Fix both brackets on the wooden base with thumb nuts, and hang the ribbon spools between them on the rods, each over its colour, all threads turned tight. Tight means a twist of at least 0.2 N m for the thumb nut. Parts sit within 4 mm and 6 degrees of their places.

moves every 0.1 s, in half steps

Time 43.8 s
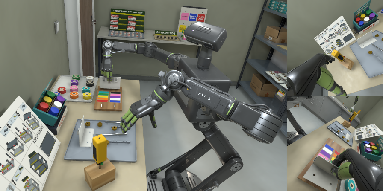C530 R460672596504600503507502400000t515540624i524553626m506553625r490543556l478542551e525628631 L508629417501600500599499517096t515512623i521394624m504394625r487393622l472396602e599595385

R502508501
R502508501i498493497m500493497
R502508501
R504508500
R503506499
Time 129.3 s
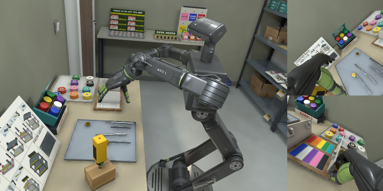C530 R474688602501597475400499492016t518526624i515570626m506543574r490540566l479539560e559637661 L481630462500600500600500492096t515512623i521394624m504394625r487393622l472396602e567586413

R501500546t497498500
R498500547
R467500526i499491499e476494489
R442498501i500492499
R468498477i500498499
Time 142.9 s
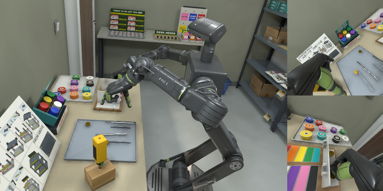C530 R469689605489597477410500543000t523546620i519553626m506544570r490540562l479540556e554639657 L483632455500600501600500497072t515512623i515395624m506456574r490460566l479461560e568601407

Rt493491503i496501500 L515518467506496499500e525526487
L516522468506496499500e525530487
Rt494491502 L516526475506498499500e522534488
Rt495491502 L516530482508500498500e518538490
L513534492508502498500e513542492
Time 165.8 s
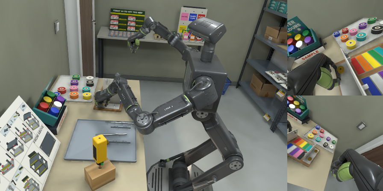C530 R495631626500600500400500508000t514538623i519549625m507544569r490541561l479540555e572617667 L458689541499597525600501502016t513475624i516431625m507457574r490460566l479461559e517659462

L519498526t500499500
L502498542t502501500
L511498550
L494498539i501507500
L453498517i501510499
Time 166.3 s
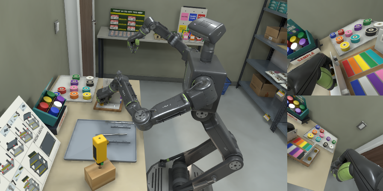C530 R495631627500600500400500508000t514538623i519549625m507544569r490541561l479540555e572617667 L456689550499597524600500502017t515476624i515430626m507457574r490460566l479461559e515659469

L447496490t500500501i500504500
L485498469i500501500
L502498456i500499500
L493498448
Rt500504499 L499498468t493495499
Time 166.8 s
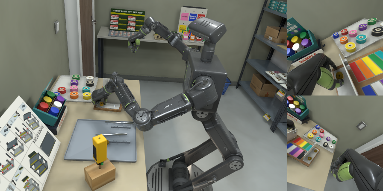C530 R496631627500600500400500508000t514538623i519549625m507544569r490541561l479540555e572617667 L451689542500597525600500501026t518485626i515431625m507457574r490460566l479461559e516658467

L519500503t493489498e501500498
L526500522t496489498
L517498514
Ri499501500 Lt501498499
hold
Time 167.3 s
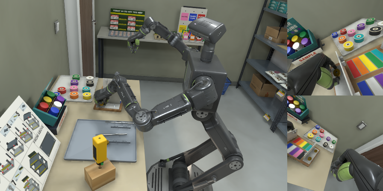C530 R495631627500600500400500508000t514538623i518549625m507544569r490541561l479540555e572617667 L455689545499597525600500502014t512473623i515431625m507457574r490460566l479461559e516659466

Lt503501500
Ri500501500 Lt502502501
hold
hold
L505498496
L521496483
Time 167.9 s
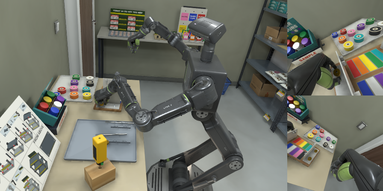C530 R495631627500600500400500508000t514538623i518549625m507544569r490541561l479540555e572617667 L456689545499597525600500501016t515475624i515431625m507457574r490460566l479461559e516659466

L535496472
L520498491500502500500
L499498523500502500500
Ri500502500 L501498543i500506499
Ri500502500 L509498549i501507499
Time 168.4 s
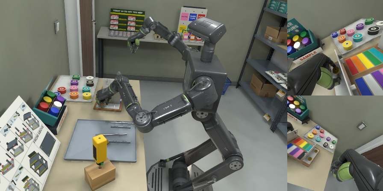C530 R495631626500600500400500508000t514538623i518549625m507544569r490541561l479540555e572617667 L458689547499597524600501502020t515475624i513424626m507457574r490460566l479461559e516659466

Ri500502500 L479498532i502510499
Ri500502500 L444498506i502511499
Ri500502500 L458496480i500502500e493484500
Ri500502500 L495498463i500498500e502496471
Ri500502500 L502498453e507500464
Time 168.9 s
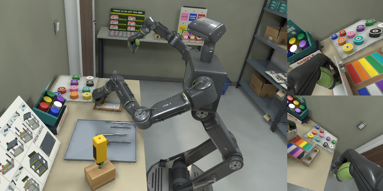C530 R495631627500600500400500508000t514538623i518549625m507544569r490541561l479540555e572617667 L452689547499597525600500500018t523478625i515433625m507457574r490460566l479461559e515657469

Ri500502500 L494500453t493499499
Ri500502500 L504498479t491495499
Ri500502500 L522500507t490489498
Ri500502500 L524500518t494489498
Ri500502500 Lt497493499
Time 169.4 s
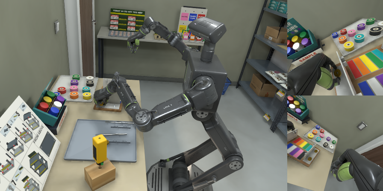C530 R495631627500600500400500508000t514538623i518549625m507544569r490541561l479540555e572617667 L455689545499597525600500501015t512474624i515431625m507457574r490460566l479461559e516658466

Ri500502500 Lt501500500
Ri500502500 Lt503502501
Ri500502500 Lt504502501
Ri500502500
Rt500503499i500502500
Ri500502500
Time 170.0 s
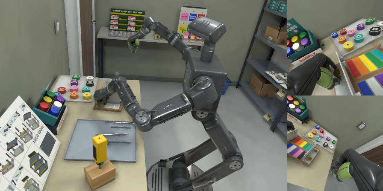C530 R495631627500600500400500508000t514538623i519549625m507544569r490541561l479540555e572617667 L455689545499597525600501501016t515475624i515431625m507457574r490460566l479461559e516658467

Ri500502500 L503498499500498500500t500502500i500498501
Ri500502500 L503496499500484500500
Ri500502500 L504498498500470500500
Ri500502500 L506498499500464500500
Ri500502500 L504498498499464502500
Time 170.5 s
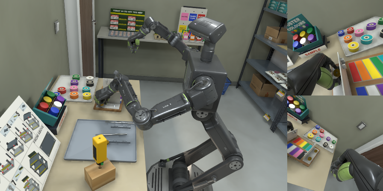C530 R495631627500600500400500508000t514538623i519549625m507544569r490541561l479540555e572617667 L455689545494597524597501522019t515477624i516429626m507457574r490460566l479461559e516659471

Ri500502500 L504498498499464502500
Ri500502500 L503498499500466500500
Ri500502500 L503498499500478500500
Ri500502500
Ri500502500
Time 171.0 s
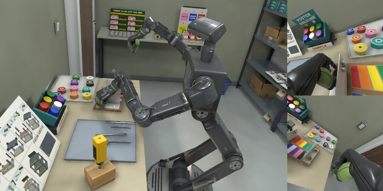C530 R495631627500600500400500508000t514538623i519549625m507544569r490541561l479540555e572617667 L455689545489597522591501541019t515477624i516429626m507457574r490460566l479461559e515660477

Ri500502500
Ri500502500 Lt500494500i499507500
Ri500502500 L502500497
Ri500502500 L500500496501502498500i500507499
Ri500502500 Lt500495500
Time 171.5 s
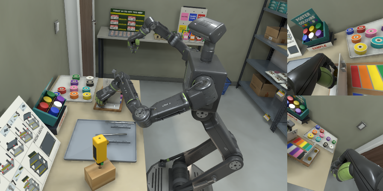C530 R495631627500600500400500508000t514538623i519549625m507544569r490541561l479540555e572617667 L455689545490597522591500540012t515473625i515435626m507457574r490460566l479461559e516660477

Lt501489497i502514496m500500499r500500499l500499499
Rt501504499 Lt502477492i504525491m500500497r500500497l501499498
Lt503467486i506533485l501500497
Lm500500497r500500497l501500497
Rt500504499 Lm500500497r500500497
Lm500500497r500500497l500500498
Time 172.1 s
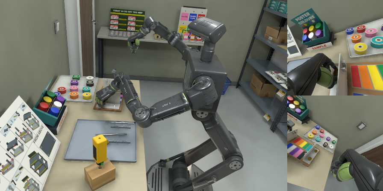C530 R495631627500600500400500508000t514538623i519549625m507544569r490541561l479540555e572617667 L455689545490597522591500540009t515471624i516437625m507457569r490460562l479461556e516660476

Lt504469487m500500497r500500497l500500498
L501498498500502500500
L501498498500514500500m500500497r500499497l500499498e497494486
L501498498500526500500
L499496497500532500500m500500497l500499498
L499496497502534501500t502469487r499499498
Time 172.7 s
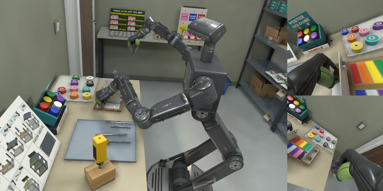C530 R495631627500600500400500508000t514538623i519549625m507544569r490541561l479540555e572617667 L455689545494597523597500526009t518471624i516437625m507456565r490459558l479460553e515660472

L499496497502534501500
Ri500502500 L499496497500534500500t500469487m500499498l500499499
Ri500502500 L499496497500532500500r500498499
Ri500502500 L499496497502532501500
L499496497502534501500t498468487
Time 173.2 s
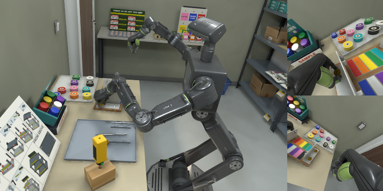C530 R495631627500600500400500508000t514538623i519549625m507544569r490541561l479540555e572617667 L455689545500597524600501495010t520471624i515437625m507455563r490457556l478458551e516659465

L499496497501532498500e498486482
Rt500503499 L501496498501520498500
Lt496468487
hold
hold
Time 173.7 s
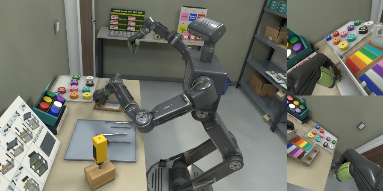C530 R495631627500600500400500508000t514538624i519549625m507544569r490541561l479540555e572617667 L454689545504597524598500480010t520471624i515437625m507455562r490457556l478458551e516657463

hold
L501496498500510500500t495469486i506532485
L499496497500518500500
L499496497500514500500
Lt494469487
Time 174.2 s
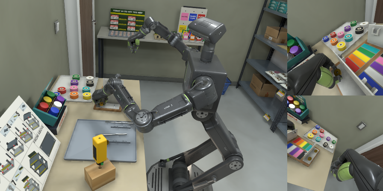C530 R495631627500600500400500508000t514538624i519549625m507544569r490541561l479540555e572617667 L454689545506597523596500473010t520471624i515437625m507455562r490457556l478458551e516657462

L502496497
hold
Lt493468486
L502496497500508500500
L501496498500516500500
L499496497500518500500
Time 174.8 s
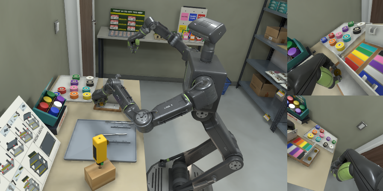C530 R495631627500600500400500508000t514538624i519549625m507544569r490541561l479540555e572617667 L454689545508597523594501466010t519471624i515437625m507455562r490457556l478458551e516656462

L499496497500518500500t493469487
hold
hold
hold
L502496494t496484495i503517494
Lt501500500i500501500
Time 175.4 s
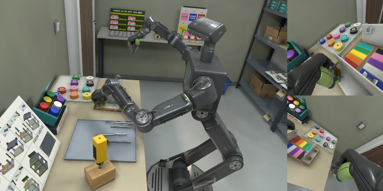C530 R495631627500600500400500508000t514538624i519549625m507544569r490541561l479540555e572617667 L454689544509597522592501461011t520472624i515437625m507455562r490457556l478458551e516656462

Lt500502500i500498500
L502494494501502498500t499504500i500496500
L503478488t497509500i500490500m500500502r500501502l500501501
L505464477500502500500t496510500i500488500m500501506r500503503l501503503
L513470447t496507500i500492500m499500507r500502506l501502505
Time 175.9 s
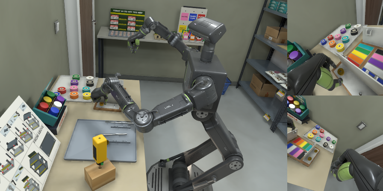C530 R495631627500600500400500508000t514538624i519549625m507544569r490541561l479540555e572617667 L455684541509597522592500460026t518482625i515425626m507456566r490459558l478460553e516654459

Ri500502500 L522488414500502500500t497502500m499500506r500501504l500501503
L527498396m499500506r500500503l500500502e538496412
L526496393501504498500r500500502l500500502e543488411
L525496395m500500503r500500502
L525496395500504500500m500500502r500500502
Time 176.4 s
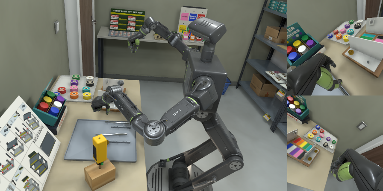C530 R495631627500600500400500508000t514538624i519549625m507544569r490541561l479540555e572617667 L461683513510597522591500458027t516482625i515424625m506456573r490459563l478461557e526652437

L527496396r500500502l501500502
L527496396501502498500r500500502
L527496396501504498500r500500502
L526496393l500500501
L525496395l500500501
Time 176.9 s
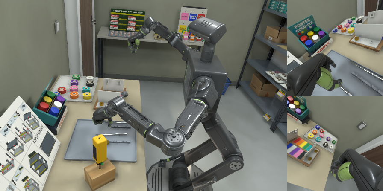C530 R495631627500600500400500508000t514538624i519549625m507544569r490541561l479540555e572617667 L468683485511597522590500456027t516482625i515424625m506457574r490459565l479461559e543647419

L526498398498502499500
L524498408500504500500
L520500425
L513512451
L506522476
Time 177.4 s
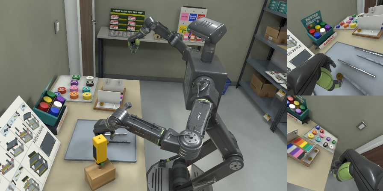C530 R495631626500600500400500508000t514538624i519549625m507544569r490541561l479540555e572617667 L473685465511597522589500454027t516482625i515424625m506457574r490459566l479461559e556641410

L503516492
L501504498498500499500
hold
hold
L503498499
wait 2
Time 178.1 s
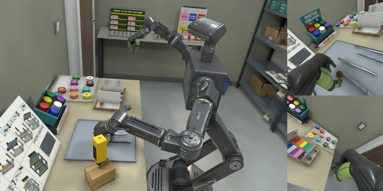C530 R495631626500600500400500508000t514538624i519549625m507544569r490541561l479540555e572617667 L473686465512597522589500454027t516482625i515424625m506457574r490459566l479461559e556641410

Rt501504499 L502498501
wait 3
L502498504
hold
L502498501
hold
hold
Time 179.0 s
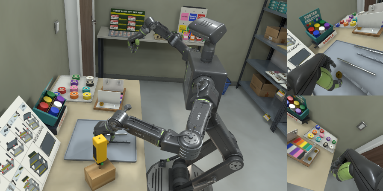C530 R495631626500600500400500508000t514538624i519549625m507544569r490541561l479540555e572617667 L473686465512597522589500454027t516482625i515424625m506457574r490459566l479461559e556641410

L501514498
L500530500
L502534501
L502526501502500501500
Rt500503499 L502514501
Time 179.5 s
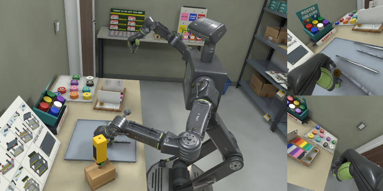C530 R495631626500600500400500508000t514538624i519549625m507544569r490541561l479540555e572617667 L473693465511597522589500454027t516482625i515424625m506457574r490459566l479461559e556643410

hold
L503498499
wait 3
Lt499495500i500505500
hold
Lt500495500i500505500
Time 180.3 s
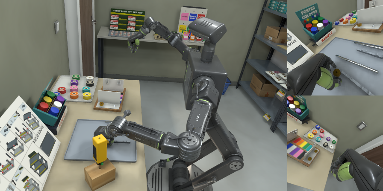C530 R495631626500600500400500508000t514538624i519549625m507544569r490541561l479540555e572617667 L473694465511597522589500454021t515478625i515428626m506457574r490459566l479461559e556643410

Lt500495500i500505500
Lt500495500i500505500
Lt500495500i500505500
Lt500495500i500506500
Lt500495500i500506500
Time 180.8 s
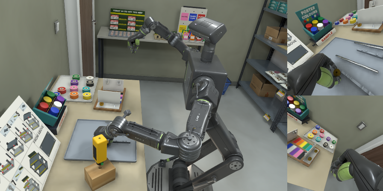C530 R495631626500600500400500508000t514538624i519549625m507544569r490541561l479540555e572617667 L473694465511597522589500454012t515472625i515434626m506457574r490459566l479461559e556643410

Lt500499499i500502499
Lt500494498i500506498m500500499l500500499
Lt501488496i502511496m500500497r500500497l501500497
Lt501484496i502514496
L501488506m500500497r500500497
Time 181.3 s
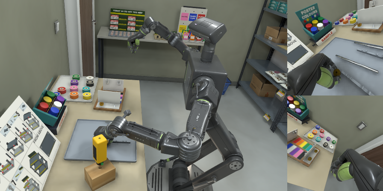C530 R495631626500600500400500508000t514538624i519549625m507544569r490541561l479540555e572617667 L473694465512597522589500454010t515471624i516435625m506456572r490459563l479461557e556643410

L501468513500498500500t501486496m500500497r500500497l501500497
L503462535499494502500m500500497
L503470569499490502500m500500497r500500497e476500511
L503480595500486500500m500500497r500500497l500500498
L502484604500484500500
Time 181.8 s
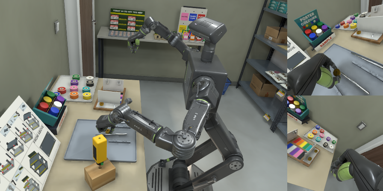C530 R495631626500600500400500508000t514538623i519549625m507544569r490541561l479540555e572617667 L473687481509597523592500462010t515471624i516435625m506456567r490460559l479461554e552644413

L504486605500484500500m500500497r500499497l500499498
L502486604500484500500
Rt500504499 L502486604500482500500m500500497
L504484605500482500500
L505484603500484500500m500499498r499499499l500499499
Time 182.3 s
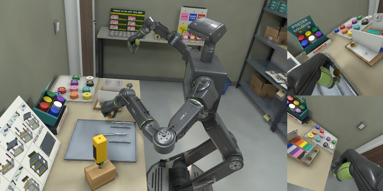C530 R495631627500600500400500508000t514538623i519549625m507544569r490541561l479540555e572617667 L473683510506597524597500476010t515471624i515435625m506456564r491459557l479460552e536653427

Ri500501500 L503486602502484501500
L505486603502484501500e440514585
L505486603500484500500
L503486595500484500500
L503490583500486500500
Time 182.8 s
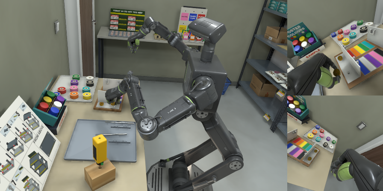C530 R495631627500600500400500508000t514538624i519549625m507544569r490541561l479540555e572617667 L473680537502597524600500491011t515471624i515435625m506455563r490458556l479459551e521657451

L502500559500490500500
L503514533
L502520511500498500500
hold
L501500498
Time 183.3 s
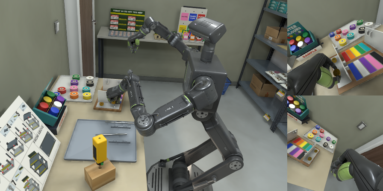C530 R495631627500600500400500508000t514538624i519549625m507544569r490541561l479540555e572617667 L473683544501597524600500495011t515471624i515435625m506455563r490458556l479459551e518659460

hold
Ri500502500
hold
hold
Rt501503499
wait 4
L500498496
hold
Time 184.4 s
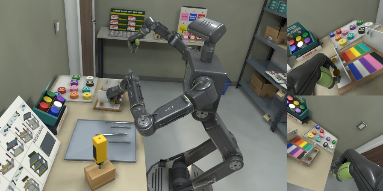C530 R495631627500600500400500508000t514538624i519549625m507544569r490541561l479540555e572617667 L473683544501597524600500495011t515471624i515435625m506455563r490458556l479459551e518659460

L502498497
Ri500502500
Ri500502500
hold
L506500499
L508504498
L510506499
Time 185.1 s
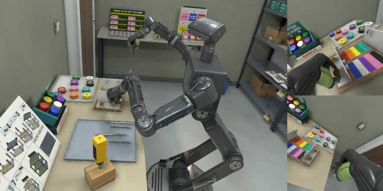C530 R495631627500600500400500508000t514538624i519549625m507544569r490541561l479540555e572617667 L474684544501597524600500495011t515471624i515435625m506455563r490458556l479459551e518660459

L507508500
L507508500
L507508500
L506508499
L503510499
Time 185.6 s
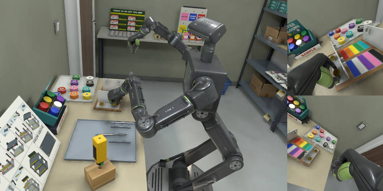C530 R495631627500600500400500508000t514538624i519549625m507544569r490541561l479540555e572617667 L475687544501597524600500495011t515471624i515435625m506455563r490458556l479459551e519661459

L501510498
Ri500502500 L501508498
L502504497
L502502497
hold
L501498498
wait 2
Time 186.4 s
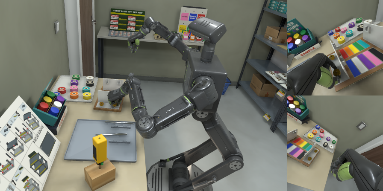C530 R495631627500600500400500508000t514538624i519549625m507544569r490541561l479540555e572617667 L475688544501597524600500495011t515471624i515435625m506455563r490458556l479459551e520662459

L502498497
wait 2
Lt501489497i502513496r500499499l500499500
Lt501495499i501506499r500499500
Lt500501500i500499500r500501500l500501500
Lt500503500i500497500r500501500l500501500
Li500497500
Ri500502500
hold
L514498485t500502500m500501505r500502502l500500503
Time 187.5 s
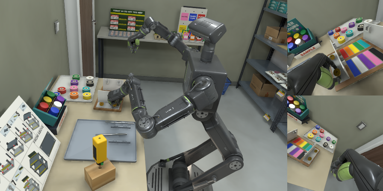C530 R495631627500600500400500508000t514538624i519549625m507544569r490541561l479540555e572617667 L475688544501597524600500495016t515474624i516431625m506455563r490459556l478459551e520662459

L532498468m500501506r500501506l501501503
L526498481m500500506r500501505l501502504
L505498515i500505499m500500505l501502503
Rt500503498 L501498539i500505499r500500502
L513496549i501506499m500500502l500500502
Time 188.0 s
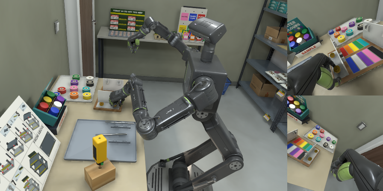C530 R495631626500600500400500508000t514538623i519549625m507544569r490541561l479540555e572617667 L478688544501597524600500496021t515475624i513423626m506456571r490460562l479462556e521663459

L493498541i502510499
Rt500503499 L451498521i502514498r500499501
L451496492i501506499
L486496467i500499500m500500502r500500502l501500502
L499496454t499499500e509494460
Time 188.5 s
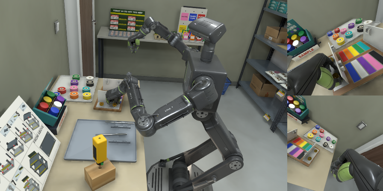C530 R495631627500600500400500508000t514538623i519549625m507544569r490541561l479540555e572617667 L472688546502597524600500494019t520479625i516433625m506456572r490460564l479461558e519662462

L489496450t495498500i499497501e506490461
L511498462t493493499e510498466
L554498480t495490499
L553500506t499496499
L518498528t501500500m500500501r500500501
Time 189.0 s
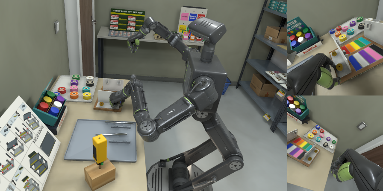C530 R495631627500600500400500508000t514538623i519549625m507544569r490541561l479540555e572617667 L478688540501597524600500495016t514474624i514430626m506456573r490460565l479461559e522663455

L504498541
L515498548
L492498538i502508499
L452498519i502512498
L451496492i501506499
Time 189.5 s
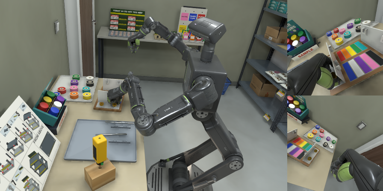C530 R495631627500600500400500508000t514538623i519549625m507544569r490541561l479540555e572617667 L472688549502597524600500495016t515475624i515432625m506456574r490460566l479461559e519663464

Rt501504499 L486498467i500501500l500500501
L499498454i499498501e509494460
L488498449e507490459
Ri499502500 L509498460t494494499i500499500
L552498479t495490499
